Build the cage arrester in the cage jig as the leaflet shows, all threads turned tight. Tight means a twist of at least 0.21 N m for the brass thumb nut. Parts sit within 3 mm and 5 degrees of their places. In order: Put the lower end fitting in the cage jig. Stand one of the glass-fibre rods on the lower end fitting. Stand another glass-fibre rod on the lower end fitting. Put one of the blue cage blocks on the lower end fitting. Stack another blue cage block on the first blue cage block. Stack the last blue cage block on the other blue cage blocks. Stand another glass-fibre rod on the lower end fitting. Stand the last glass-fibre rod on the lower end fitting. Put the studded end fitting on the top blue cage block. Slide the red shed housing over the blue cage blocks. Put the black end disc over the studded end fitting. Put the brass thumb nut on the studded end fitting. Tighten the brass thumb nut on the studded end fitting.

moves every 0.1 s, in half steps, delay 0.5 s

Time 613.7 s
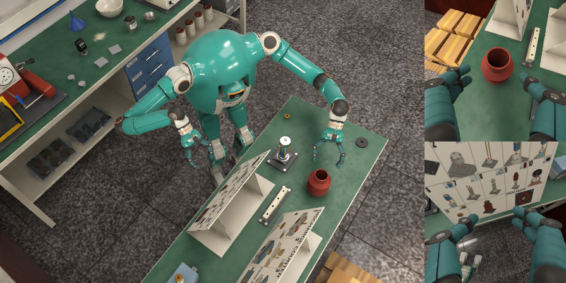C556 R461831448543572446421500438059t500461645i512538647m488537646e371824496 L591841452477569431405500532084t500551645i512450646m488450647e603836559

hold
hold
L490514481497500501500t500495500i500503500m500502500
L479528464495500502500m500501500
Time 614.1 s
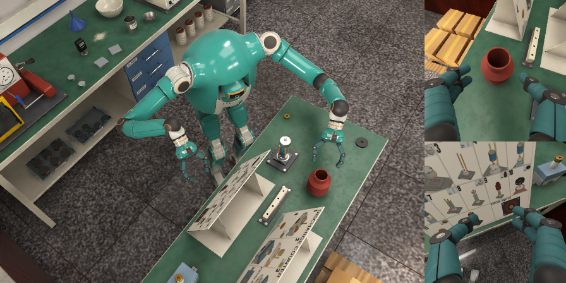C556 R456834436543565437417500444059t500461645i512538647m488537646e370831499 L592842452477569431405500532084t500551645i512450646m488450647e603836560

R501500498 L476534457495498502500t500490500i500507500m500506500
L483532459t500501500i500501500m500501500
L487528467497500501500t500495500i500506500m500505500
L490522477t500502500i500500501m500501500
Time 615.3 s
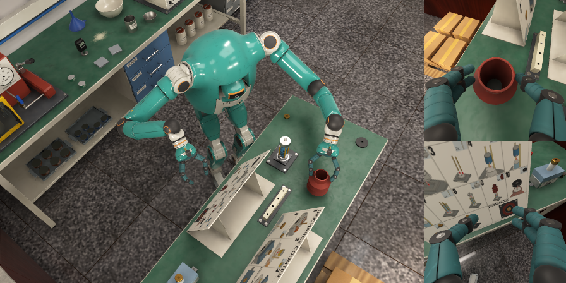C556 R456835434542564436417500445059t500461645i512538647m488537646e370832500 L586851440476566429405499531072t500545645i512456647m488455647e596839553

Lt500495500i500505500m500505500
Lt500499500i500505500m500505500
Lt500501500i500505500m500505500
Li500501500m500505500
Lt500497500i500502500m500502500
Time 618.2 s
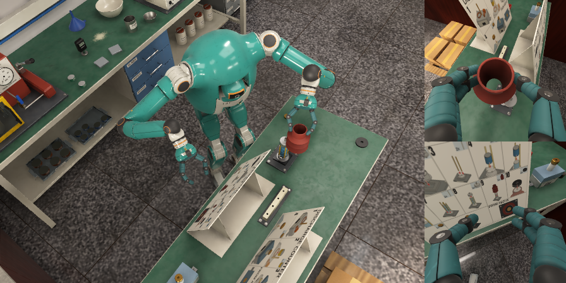C556 R456835434542564436417500445059t500461645i512538647m488537646e370832500 L560807473477565427404499529052t500536645i512467646m488466647e605825555

L499518502
L500506500
hold
hold
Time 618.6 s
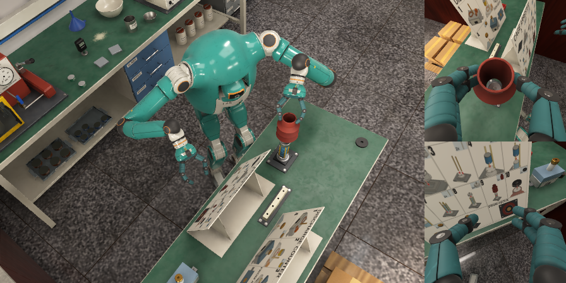C556 R456835434542564436417500445059t500461645i512538647m488537646e370832500 L551805483478565428404499529052t500536645i512467646m488466647e605824554

hold
hold
hold
hold
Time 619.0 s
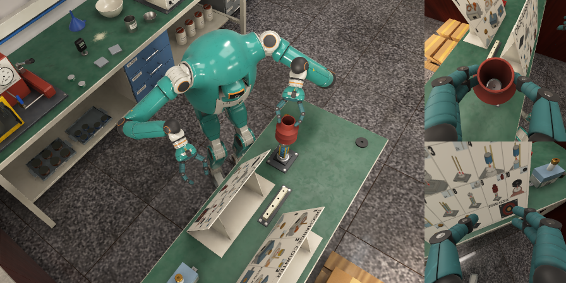C556 R456835434542564436417500445059t500461645i512538647m488537646e370832500 L551809484477565428404499529052t500536645i512467646m488466647e605827556

L499500497
L500502496
L499506497
L500508500
L500508500
L502508501
L499508502
L499508502
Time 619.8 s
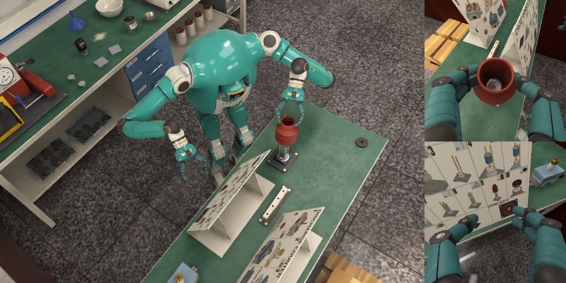C556 R456835434542564436417500445059t500461645i512538647m488537646e370832500 L551810483477565428404499529052t500536645i512467646m488466647e605827556

L500506500
L500506500
L500506500
L500506500
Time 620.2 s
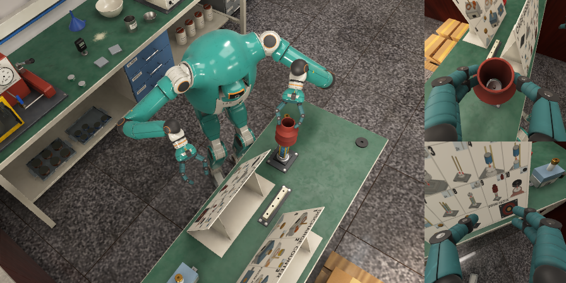C556 R456835434542564436417500445059t500461645i512538647m488537646e370832500 L551812483477565428404499529052t500536645i512467646m488466647e605829557

L500508500
L500508500
hold
hold
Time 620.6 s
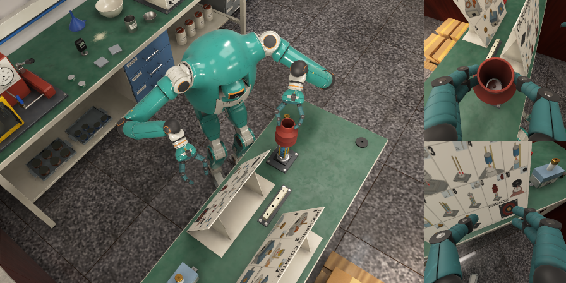C556 R456835434542564436417500445059t500461645i512538647m488537646e370832500 L551813483477565428404499529052t500536645i512467646m488466647e605830557

hold
L499522502
L500548500
L500560500
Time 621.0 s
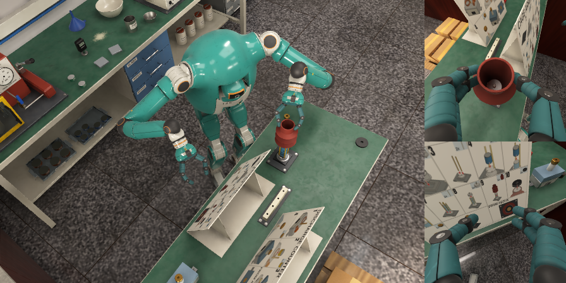C556 R456835434542564436417500445059t500461645i512538647m488537646e370832500 L551815483477565428404499529052t500536645i512467646m488466647e605831558

L500562500500500500500
L500562500
L499560502
L499554502
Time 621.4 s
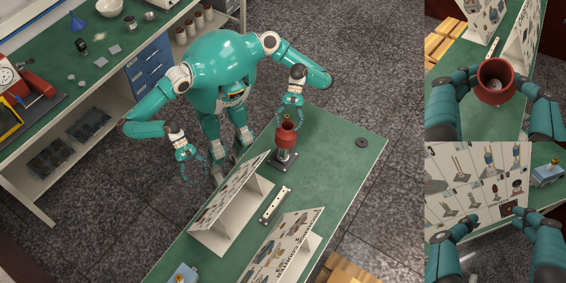C556 R456835434542564436417500445059t500461645i512538647m488537646e370832500 L551819483478566428404499529052t500536645i512467646m488466647e605832559

L500544500
L500534500
L500528500
L500524500
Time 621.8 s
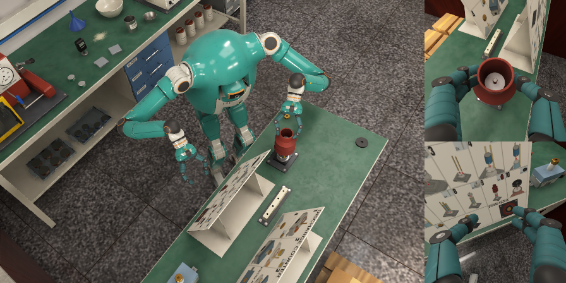C556 R456835434542564436417500445059t500461645i512538647m488537646e370832500 L551832482478566428404499528052t500536645i512467646m488466647e604841566

L500524500
L500514500
hold
hold
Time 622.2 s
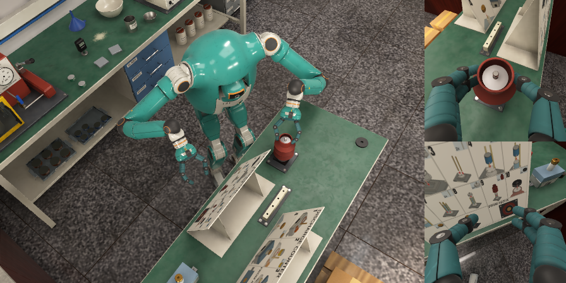C556 R456835434542564436417500445059t500461645i512538647m488537646e370832500 L551841482478566428404499528052t500536645i512467646m488466647e602848571

L500500500t500491499i500507499m500507499
Lt500501500i500501500m500501500
Lt500502500i500498500m500498500
Lt500502500i500497500m500497500
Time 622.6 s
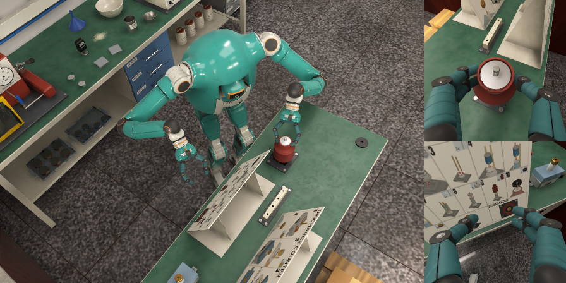C556 R456835434542564436417500445059t500461645i512538647m488537646e370832500 L551845482478566428404499528053t500536645i512466646m488466647e602850573

Lt500503500i500496500m500496500
Lt500506500i500493500m500493500
hold
Lt500503500
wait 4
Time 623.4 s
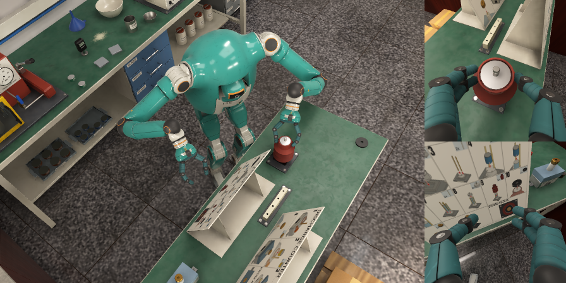C556 R456835434542564436417500445059t500461645i512538647m488537646e370832500 L551845482478566428404499528064t500542646i512461647m488461647e602850573

L506482519
L512464537t500504500i500495500m500496500
L520456548503500499500t500505500i500494500m500494500
L530456550505500498500t500505500
L555474540510500497500
L582498527519500494500
L597516516524502494500
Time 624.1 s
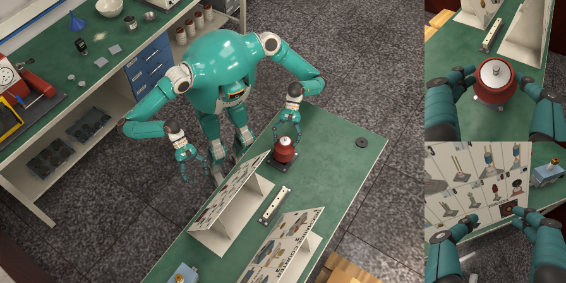C556 R456835434542564436417500445059t500461645i512538647m488537646e370832500 L551845482478566428404499528069t500544646i512458647m488458647e602850574

L605524510524502492500
L606528508524500492500
L604526508524500492500
L604528508527500491500
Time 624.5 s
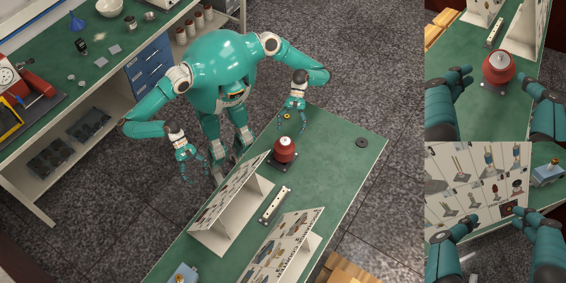C556 R456835434542564436417500445059t500461645i512538647m488537646e370832500 L557836493479567429404500528078t500548646i512453647m488453647e608843580

L604528508525500490500
L604528508524500492500
L603528509524500492500
L604528508525500490500
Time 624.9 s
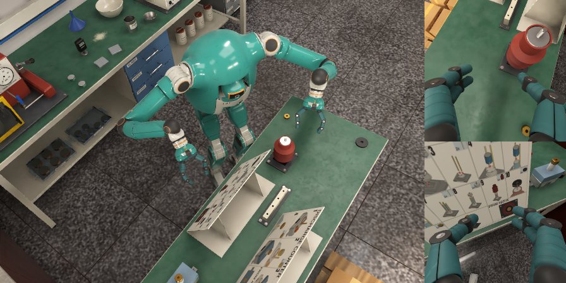C556 R456835434542564436417500445059t500461645i512538647m488537646e370832500 L578840496482579442404500529079t500549646i512452647m488452647e613837588

L604528508525500490500
L602528507525502490500
L602528507523502490500
L594528506521500491500
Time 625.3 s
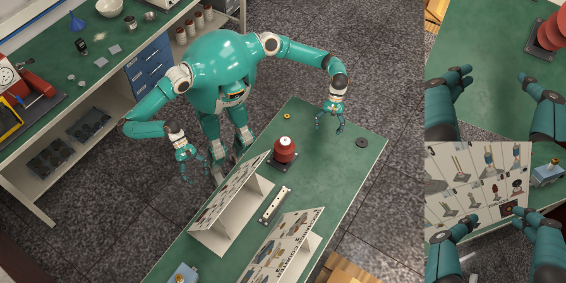C556 R456835434542564436417500445059t500461645i512538647m488537646e370832500 L601846498487590457404500529079t500549646i512452647m488452647e616830588

L581530505520500493500
L565532503515500493500
L551534502511500494500
L530534501507500494500
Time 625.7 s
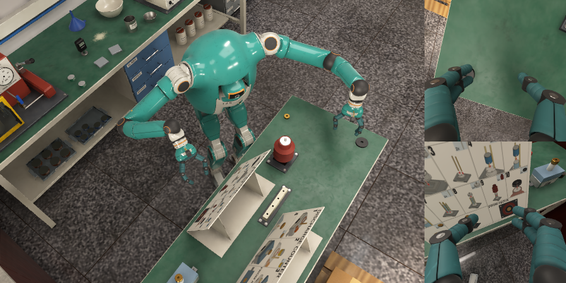C556 R456835434542564436417500445059t500461645i512538647m488537646e370832500 L627854500493597477405500530079t500549646i512452647m488452647e616824582

L513528499503500497500
L504516500
L501504498
hold
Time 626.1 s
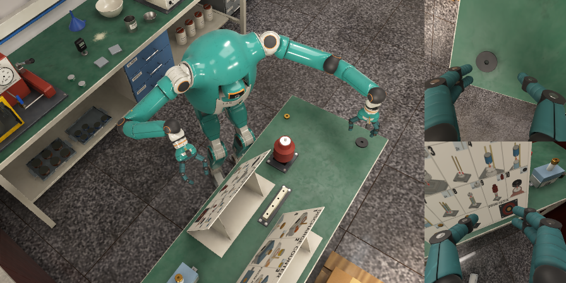C556 R456835434542564436417500445059t500461645i512538647m488537646e370832500 L644860501497600491405500531079t500549646i512452647m488452647e615820572

hold
hold
hold
hold
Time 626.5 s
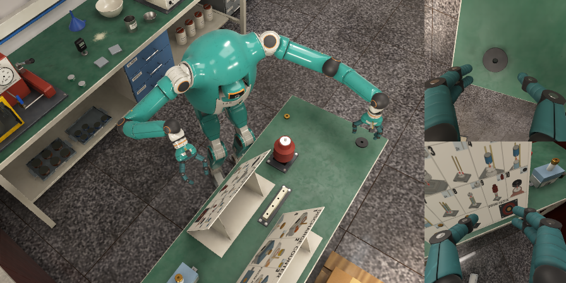C556 R456835434542564436417500445059t500461645i512538647m488537646e370832500 L649867501499600495405501531079t500549646i512452647m488452647e613821569

L500502500t500497500i500501500m500501500
L500506496t500492500i500506500m500505500
L497508492t500497500i500502500m500501500
L497508490t500492500i500506500m500506500
L498508493502500501500t500501500i500501500m500501500
L498508493
L497508492i500499500
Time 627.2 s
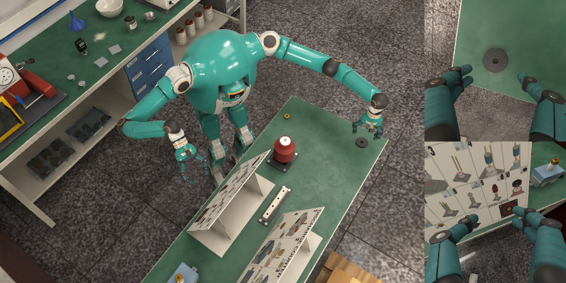C556 R456835434542564436417500445059t500461645i512538647m488537646e370832500 L650867501500600495405501531078t500548646i512453647m488452647e613821569

L497508490t500502500
L498508493
L499510497
L500510500
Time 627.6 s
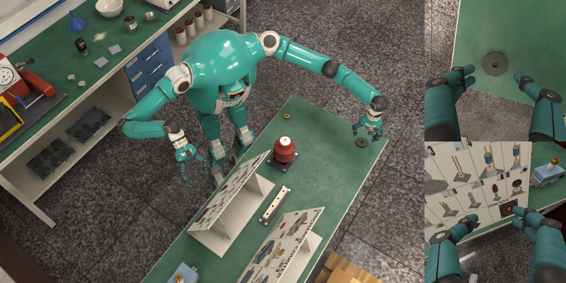C556 R456835434542564436417500445059t500461645i512538647m488537646e370832500 L649869500499600496405500531068t500542646i512457647m488456647e612821567

L500512500
L500512500
L500512500
L500510500
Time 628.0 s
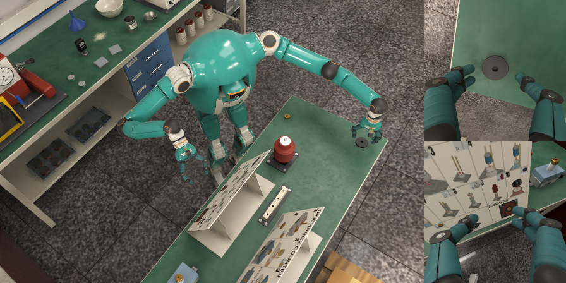C556 R456835434542564436417500445059t500461645i512538647m488537646e370832500 L649871498499600496405500531071t500545646i512457647m488456647e611821565

L500512500
L500512500
L500512500
L500510500
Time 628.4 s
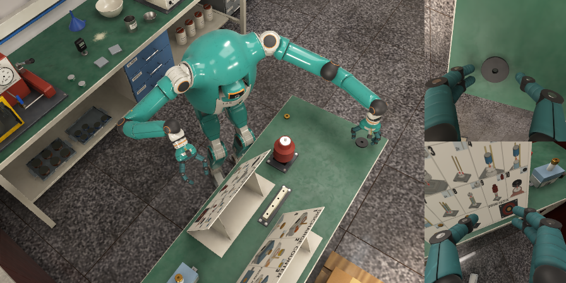C556 R456835434542564436417500445059t500461645i512538647m488537646e370832500 L649873498499600496405500531071t500545646i512457647m488456647e611823565

L500510500
L500510500
L500510500
L500508500
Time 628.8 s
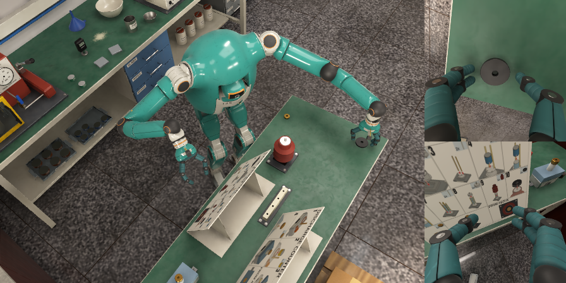C556 R456835434542564436417500445059t500461645i512538647m488537646e370832500 L648876498499600496405500531071t500545646i512457647m488456647e611824565

L500506500
L500508500
L500500500
Li500499500
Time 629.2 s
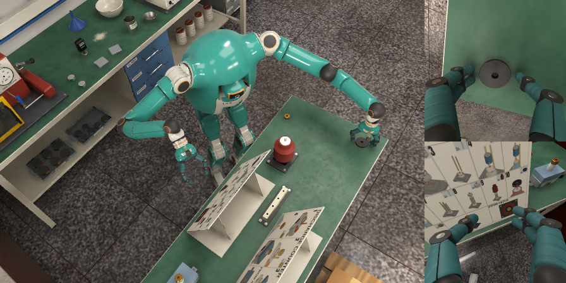C556 R456835434542564436417500445059t500461645i512538647m488537646e370832500 L648878498499600496405500531071t500545646i512457647m488456647e610825565

hold
hold
hold
hold
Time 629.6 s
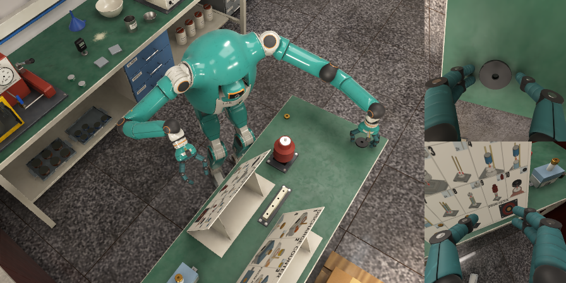C556 R456835434542564436417500445059t500461645i512538647m488537646e370832500 L649879498500600496405501530071t500545646i512457646m488456646e610825565

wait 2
Lt500495500i500505500m500505500
hold
Li500505500
Lt500495500i500505500m500505500
Lt500495500i500505500m500505500
Lt500495500i500505500m500505500
Lt500495500i500505500m500505500
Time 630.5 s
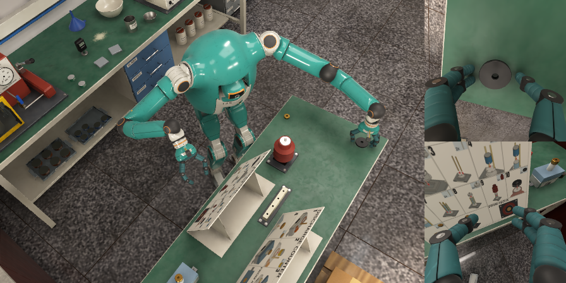C556 R456835434542564436417500445059t500461645i512538647m488537646e370832500 L649879498499600496405500531071t500544646i512457646m488456647e610825565

Lt500495500i500505500m500505500
L500502500t500500499i500505500m500505500
Lt500497499i500502500m500502500
Lt500493498i500504499m500504499
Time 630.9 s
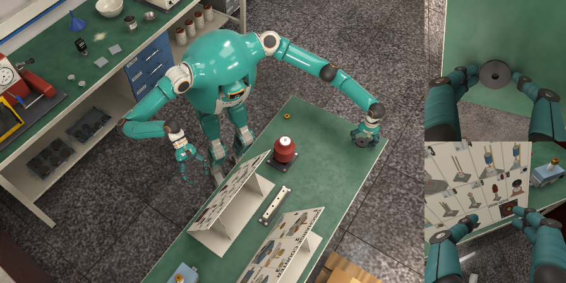C556 R456835434542564436417500445059t500461645i512538647m488537646e370832500 L649878498499600496405500531057t500537646i512464646m488462647e610825565

Lt500491499
Li500504499m500505499
Li500505499
hold
Lt500494499
hold
L500490500
L498468499
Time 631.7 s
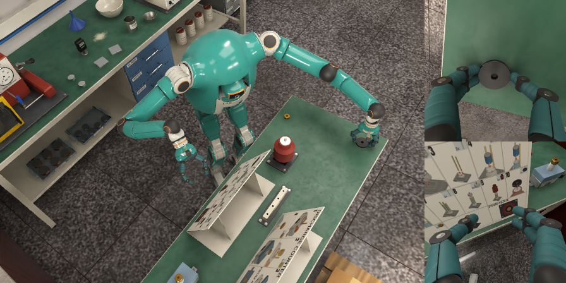C556 R456835434542564436417500445059t500461645i512538647m488537646e370832500 L649879498499600496405501531052t500534645i512466646m488464646e610825565

L492444499500502500500
L479432498500506500500
L467430496500508500500
L458430492502510501500
L453434493502512501500e506476502
L452436492500512500500e509466505
L453436495500512500500e510456508
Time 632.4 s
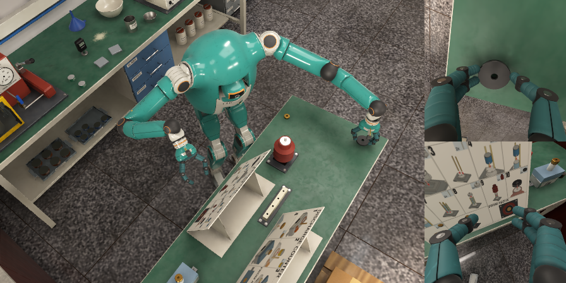C556 R456835434542564436417500445059t500461645i512538647m488537646e370832500 L648872498499600496405500531052t500534645i512466646m488464646e611823565

L451436494499512502500e509452504
L449440493501512503500e506450502
L445444492501512503500e503452499
L442446491500512500500e501452498
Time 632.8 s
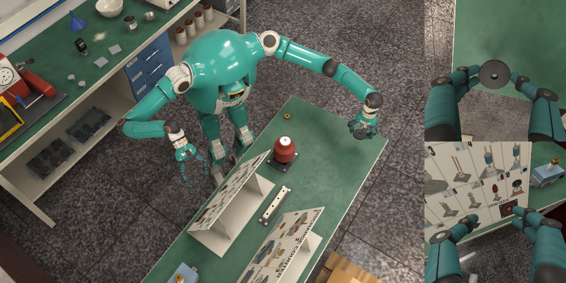C556 R456835434542564436417500445059t500461645i512538647m488537646e370832500 L639857497499600496408501539052t500534645i512466646m488464646e613818567

L437454491500512500500e500454496
L433458490499514502500e497454492
L429464490499514502500e495458492
L425470489499514502500e492458488
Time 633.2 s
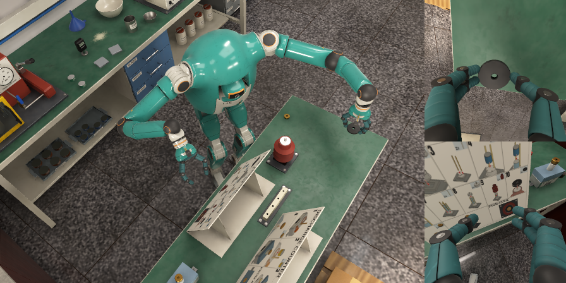C556 R456835434542564436417500445059t500461645i512538647m488537646e370832500 L628843496499600496412501547052t500534645i512466646m488464646e615809568

L423480490502512501500e489468483
L423482490500512500500e488470481
L423490490499512502500e488476481
L420492486499512502500
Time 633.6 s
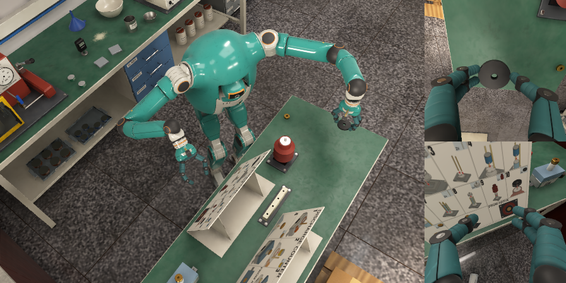C556 R456835434542564436417500445059t500461645i512538647m488537646e370832500 L614833494499600497417501556052t500534645i512466646m488464646e614798567

L421496487502512501500
L421500489502514501500
L421500489499512502500
L419500488499512502500
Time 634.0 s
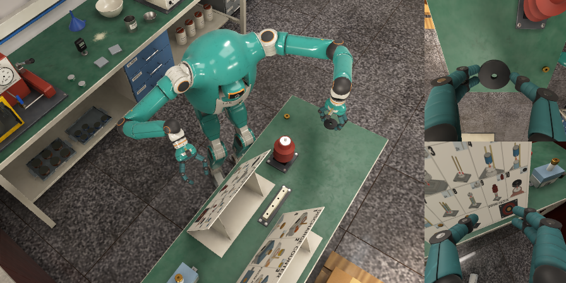C556 R456835434542564436417500445059t500461645i512538647m488537646e370832500 L597828492499600497423501563052t500534645i512466646m488464646e612791564

L419502488499512502500
L425506489500512500500
L438512489500510500500e477498470
L453520488
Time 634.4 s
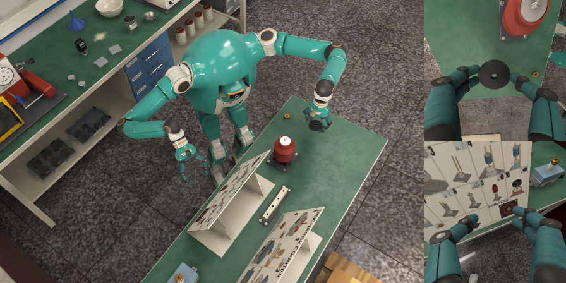C556 R456835434542564436417500445059t500461645i512538647m488537646e370832500 L579827490498600498429500571052t500534645i512466646m488464646e609789558

L472524489499502502500
L486520492
L495512496
hold
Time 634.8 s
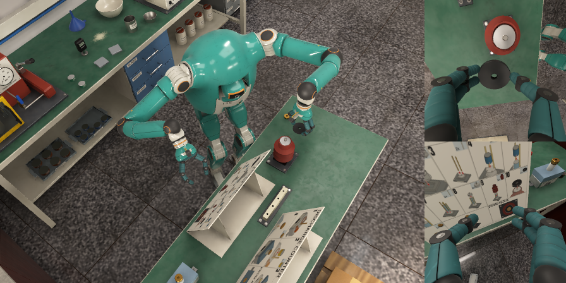C556 R456835434542564436417500445059t500461645i512538647m488537646e370832500 L562827488498600498436500577052t500534645i512466646m488464646e603790549

L500500500
hold
hold
hold
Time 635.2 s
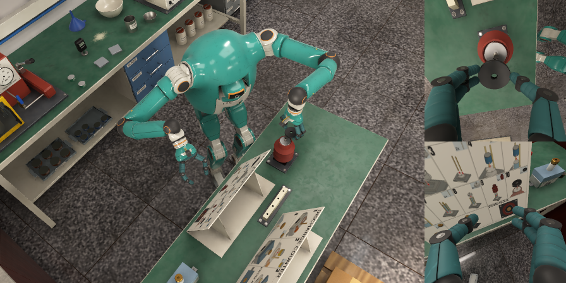C556 R456835434542564436417500445059t500461645i512538647m488537646e370832500 L555832485497600498438500578052t500534645i512466646m488464646e600791545

L500500500501500498500
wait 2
L498500499
L495500496
L491500495
L491500495
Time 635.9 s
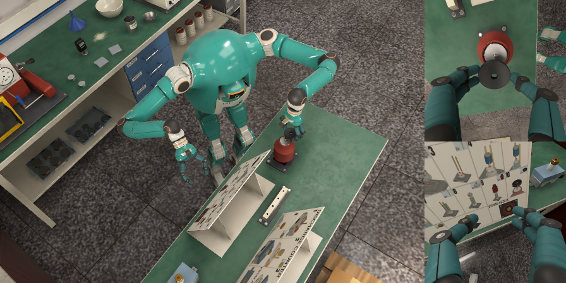C556 R456835434542564436417500445059t500461645i512538647m488537646e370832500 L554832485497600498438500578052t500534645i512466646m488464646e600791545

L492502493
L492502493
L490500494
L490500494
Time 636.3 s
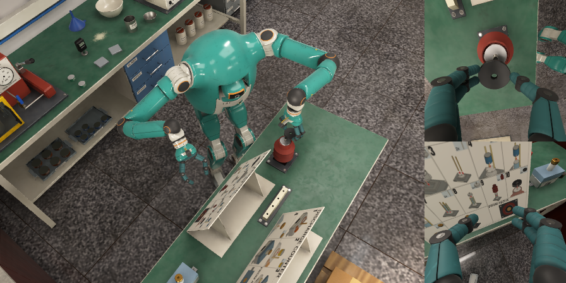C556 R456835434542564436417500445059t500461645i512538647m488537646e370832500 L554832485498600498438500578052t500534645i512466646m488464646e600791544

L490500494
L492502493
L492502493
L491502495
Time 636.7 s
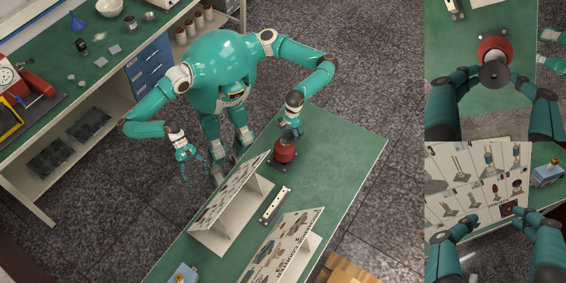C556 R456835434542564436417500445059t500461645i512538647m488537646e370832500 L552833484498600498438500578052t500534645i512466646m488464646e598792543

L491502495
L495504496
L498506499
L502508501
